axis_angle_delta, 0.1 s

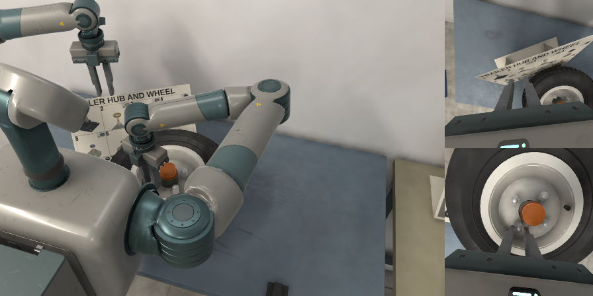R 374 1 159, 0 0 -100, -30 -96 0, 25. L 560 220 322, 0 0 -100, 34 -94 0, 27. Base. Camera -279 -412 1086, 67 20 -72, 29 -96 1

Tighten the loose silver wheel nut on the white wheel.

right position: 0.0 -0.3 0.0; rotation: 0.00 0.00 1.00 30.5
left position: 0.0 0.0 0.0
base: 0.0 0.0 0.0
